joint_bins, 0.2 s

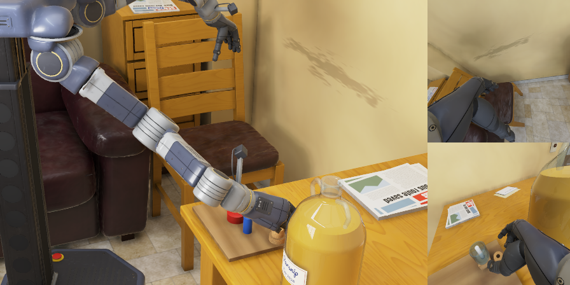R joints 11 53 66 57 9 -80 -28, 619 -406 94, 28 65 -71, 92 -40 0, 36, tips 15 12 125, 15 82 126, 6 43 74, -10 40 66, -21 39 59. L joints 43 96 -83 100 62 -103 103, 520 235 271, 3 -5 -100, -63 -77 2, 96, tips 15 12 123, 21 -106 124, 4 -106 125, -13 -107 122, -28 -104 102. Torso joints 549. Base. Camera 398 -1660 950, 4 88 -47, 100 -3 2

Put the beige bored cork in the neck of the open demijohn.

135 127 126 114 130 130 118 95 128 128 128 128 128 128 128 128 128 128 128 128 128 128 128 128 128 128 128 128 128 128 255 128 128 128 128 128 128 128 128 128 128 128 128 128 128 128 128 128 128 128
